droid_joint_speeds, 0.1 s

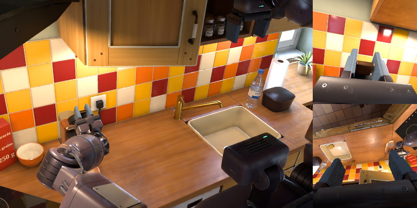R joints 166 59 -117 78 -26 115 -133, 356 -156 819, 0 0 -100, 0 100 0, 94. L joints 88 42 -108 79 -33 -77 -41, 794 169 380, 88 1 48, 1 -100 1, 32. Torso joints 351. Camera -264 538 1154, 69 -47 -55, -51 -85 8

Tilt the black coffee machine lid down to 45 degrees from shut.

[0.00, 0.00, 0.00, 0.00, 0.00, 0.00, 0.00, 0.00, -0.05, -0.03, 0.00, -0.03, -0.14, -0.16, 0.05, 1.00, 0.000]
